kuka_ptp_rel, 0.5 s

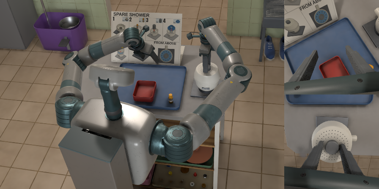R joints 88 18 -76 66 -97 101 131, 745 -126 162, 1 0 -100, 100 10 0, 47. L joints 74 34 -58 113 -121 102 57, 674 160 202, 47 -6 -88, -13 -99 0, 78. Torso joints 655. Base. Camera -765 -624 1537, 62 37 -70, 42 -90 -11

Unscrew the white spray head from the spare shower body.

R: PTP_REL {A1 0.41, A2 0.19, A3 -0.81, A4 0.04, A5 0.97, A6 -0.54, A7 -25.92}
R: GRIP(0.0)
L: PTP_REL {A1 0.01, A2 0.01, A3 0.01, A4 0.08, A5 0.01, A6 0.04, A7 0.05}
